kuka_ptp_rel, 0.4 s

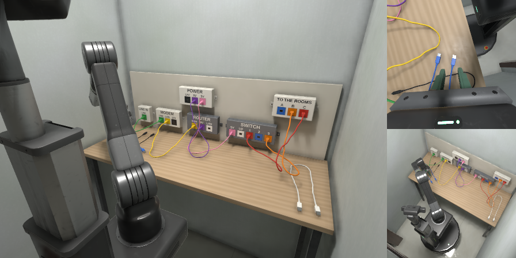R joints -59 39 78 -8 85 161, 378 335 92, -7 -39 -92, -98 17 0, 30. Torso joints 371. Base. Camera -345 -433 555, 81 43 -39, 46 -89 -2

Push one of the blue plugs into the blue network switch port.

PTP_REL {A1 0.95, A2 1.28, A3 1.65, A4 1.49, A5 -2.37, A6 3.97}
